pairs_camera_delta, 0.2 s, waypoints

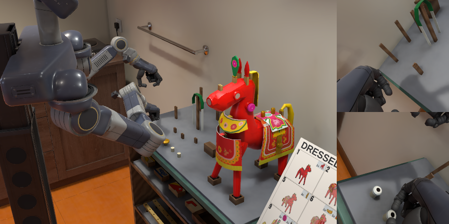R -90 60 1727, 6 88 46, 50 -43 75, 5, tips 18 32 106, 19 60 108, 6 44 72, -10 40 63, -21 39 57. L -82 -111 1808, 7 90 43, -99 10 -4, 14, tips 17 -26 106, 17 -68 107, 6 -43 74, -10 -40 66, -22 -39 60. Base. Camera 832, -4 -90 -44

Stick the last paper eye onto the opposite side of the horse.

R: position x=+0 y=-10 z=-6 rotation rx=-0.1 ry=-0.2 rz=+0.4 grip=-5 thumb thumb_x=+0 thumb_y=+6 thumb_z=-3 index index_x=+1 index_y=-8 index_z=-4 middle middle_x=+0 middle_y=+0 middle_z=-3 ring ring_x=+0 ring_y=+0 ring_z=-2 little little_x=+1 little_y=+1 little_z=-2 | L: position x=-4 y=+10 z=-6 grip=-1 thumb thumb_x=+0 thumb_y=+0 thumb_z=+0 index index_x=+0 index_y=-1 index_z=+0 middle middle_x=+0 middle_y=+0 middle_z=+0 ring ring_x=+0 ring_y=+0 ring_z=+0 little little_x=+0 little_y=+0 little_z=+0 | base forward=+0 left=+1 turn_left=-0.1
